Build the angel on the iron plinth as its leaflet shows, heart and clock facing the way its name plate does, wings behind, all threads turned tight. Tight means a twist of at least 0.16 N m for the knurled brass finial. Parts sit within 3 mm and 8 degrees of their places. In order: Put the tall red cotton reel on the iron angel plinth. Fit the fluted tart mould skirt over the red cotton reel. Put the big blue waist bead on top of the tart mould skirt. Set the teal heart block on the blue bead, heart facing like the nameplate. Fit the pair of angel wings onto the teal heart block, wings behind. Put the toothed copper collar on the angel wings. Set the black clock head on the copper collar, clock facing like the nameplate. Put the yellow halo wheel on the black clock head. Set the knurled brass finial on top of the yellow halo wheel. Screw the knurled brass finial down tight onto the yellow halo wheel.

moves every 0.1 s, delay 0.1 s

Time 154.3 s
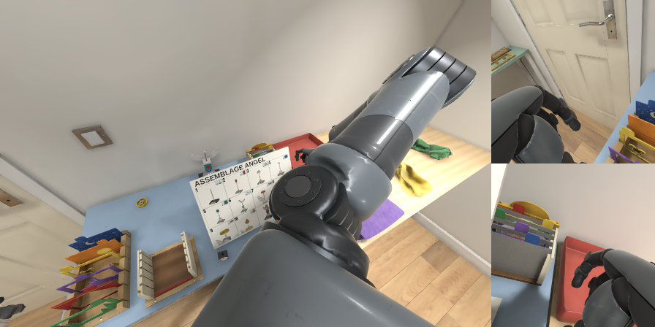C545 R568647393476597500483496599030t517514608i527579609m506543574r487540566e575527328 L370617260505596529600497492026t517483623i526425625m506457575r487460566e398557156 E445545

R493532481498472499500
R494528480498476498500e486526519
R496523481499480498500
R499517484499486498500
R497511489499490499500
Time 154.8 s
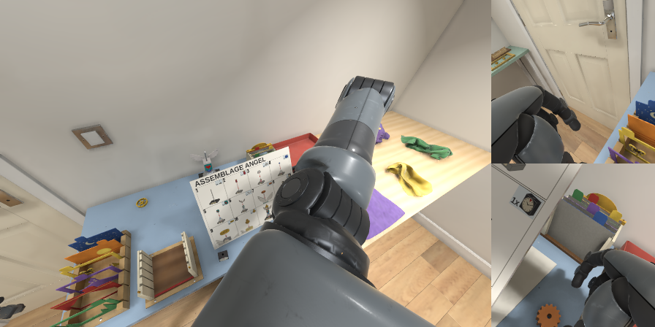C545 R567662382483598487439500579030t517514608i527579609m506543574r487540566e566541341 L371617260506596528600497492026t517483623i526425625m506457575r487460566e399557156 E445545

R499506494
R499502498
R499500500500500500500
hold
hold
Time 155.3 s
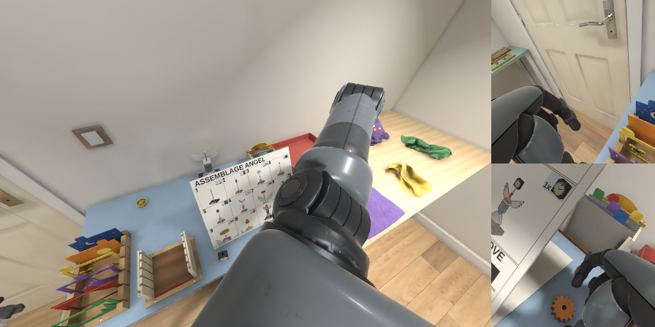C545 R566666379485598485432501573030t517514608i527579609m506543574r487540566e565544342 L370617260505596528600497492026t517483623i526425625m506457575r487460566e399557156 E445545

hold
R498506501
R497512503
R495516504
R494517505
R496515503
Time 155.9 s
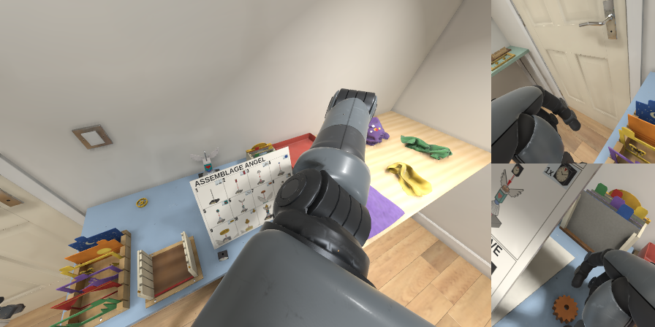C545 R564670381485598485432501573030t517514608i527579609m506543574r487540566e563548344 L370617260505596529600497492026t517483623i526425625m506457575r487460566e399557156 E445545

R499511501
R499505500
hold
hold
hold
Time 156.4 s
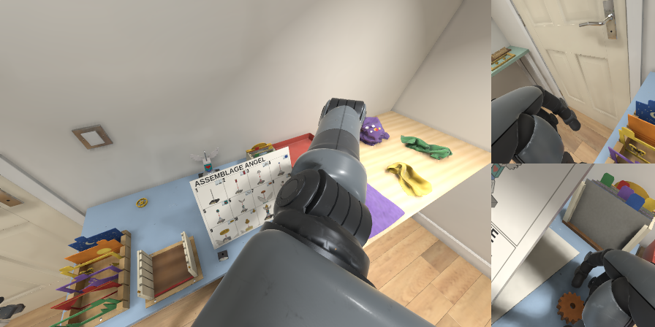C545 R563675381485598485432501573030t517514608i527579609m506543574r487540566e561553345 L370617260505596529600497492026t517483623i526425625m506457575r487460566e399557156 E445545

hold
R501501501
R501503501
R500504500
R500503500
R500500500
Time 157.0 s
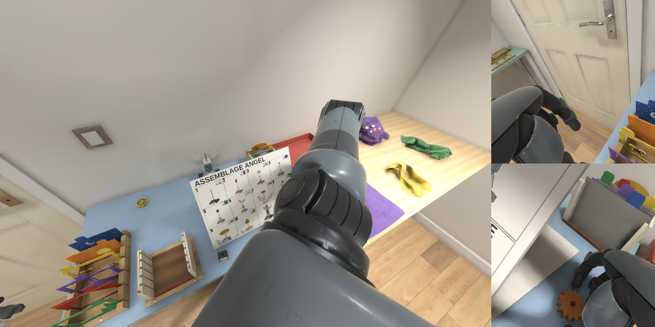C545 R564676382485598485432501573030t517515608i527579609m506543574r487540566e561554345 L370617260505596529600497492026t517483623i526425625m506457575r487460566e399557156 E445545

Rt500499501
hold
hold
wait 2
Rt500504499i500496499
Rt500505499i500495500
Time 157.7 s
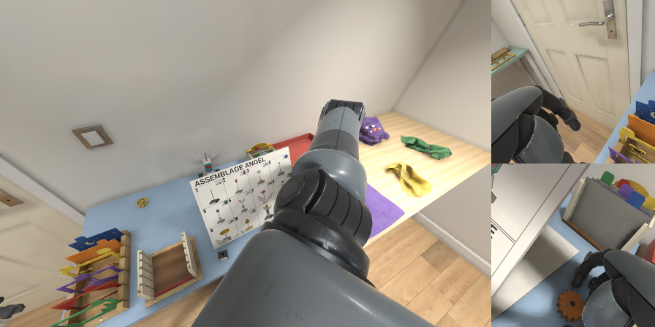C545 R564675382485598485432501573030t518514608i527578609m506543574r487540566e561554345 L371617260505596529600497492026t517483623i526425625m506457575r487460566e399557156 E445545

R499500500i500495500
Rt500504500i500495500
Rt500503500i500495500
Rt500503500i500495500
Rt500503500i500495500
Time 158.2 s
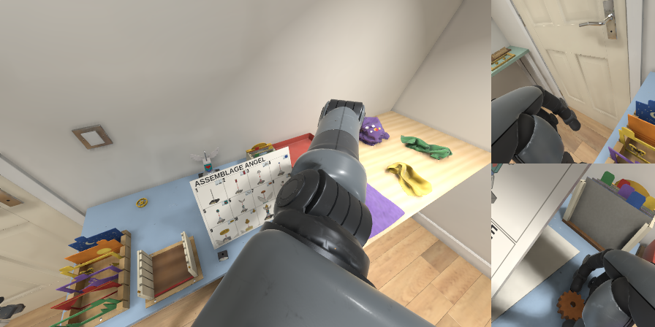C545 R563676382485598485432501573019t518521608i526570609m506543574r487540566e561554345 L370617260505596529600497492026t517483623i526425625m506457575r487460566e399557156 E445545

Ri500495500
Rt500500499i500499499
R500501500t500502499i500497498m500500498r500500498
Rt501505498i500495497m500500497r500500497
R500501500m500500497
Rt500505499i499493498m500500497r500500497
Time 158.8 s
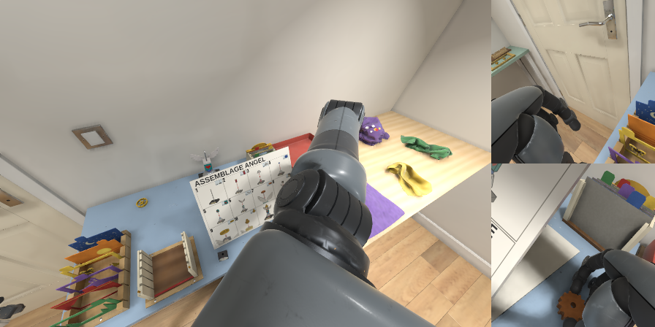C545 R563676382485598485432501573016t518523607i526568608m506543572r487540564e561554345 L370617260505596529600497492026t517483623i526425625m506457575r487460566e399557156 E445545

R500501500t500505499m500500497r500500497
Rm500500497
Rm500500497r500500497
hold
Rm500500497r500501497
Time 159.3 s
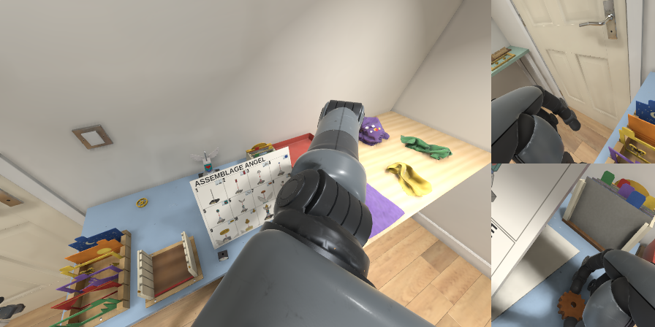C545 R563676382485598485432501573016t517523607i526568609m506544568r487541560e561554345 L370617260505596529600497492026t517483623i526425625m506457575r487460566e399557156 E445545

hold
hold
R500495499m500501498r500501499
R501488497
R505481493
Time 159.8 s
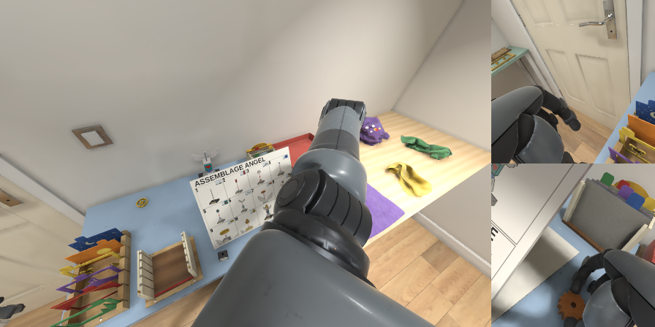C545 R563674381485598485432501573016t517523608i526568609m506544564r487542557e561553345 L370617260505596528600497492026t517483623i526425625m506457575r487460566e399557156 E445545

R510476489
R515473487
R519473487500499500500
R520476489
R518481491499500500500
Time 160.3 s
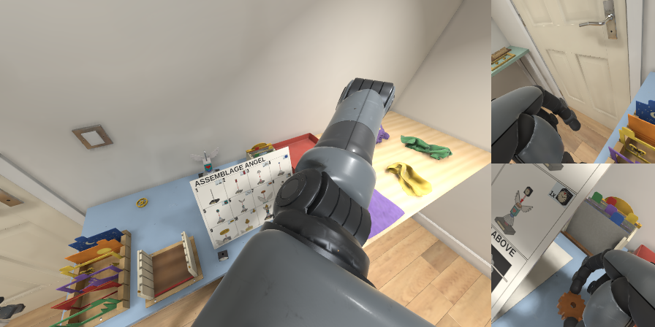C545 R570661376486598486431500573016t517523608i526568609m506545564r487542557e567541340 L370617260505596529600497492026t517483623i526425625m506457575r487460566e399557156 E445545

R513488493
R509492496
R505496498
hold
hold
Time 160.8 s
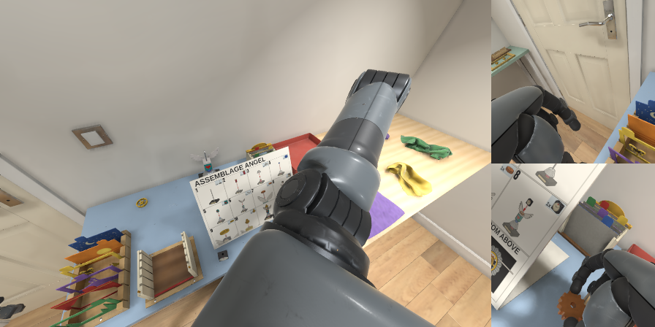C545 R576656373485598485432501573016t517523608i526568609m506545564r487542557e569536337 L370617260505596529600497492026t517483623i526425625m506457575r487460566e399557156 E445545

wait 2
R500496499e500496500 L500496500e500496500
R500488499e500488500 L500488500e500488500
R500480500e500481500 L500480500e500481500
R500475500e501476499 L500475499e500477500
R500472500e502473497 L500473499e500475499
